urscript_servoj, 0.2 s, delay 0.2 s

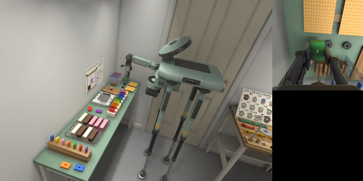R joints 97 98 -83 97 -81 96 -2, 575 -390 88, 0 -1 -100, -5 100 -1, 33. Torso joints 617. Base. Camera 173 1206 947, 14 -84 -53, -96 -25 14
servoj([1.6952, 1.7104, -1.4451, 1.6869, -1.4220, 1.6737, -0.0379])
rq_move(186)
set_torso([0.617])
set_base([0.000, 0.000, 0.0000])

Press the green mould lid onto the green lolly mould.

servoj([1.7178, 1.7510, -1.3532, 1.9258, -1.3221, 1.7057, 0.2133])
rq_move(255)
set_base([0.000, 0.000, 0.0001])
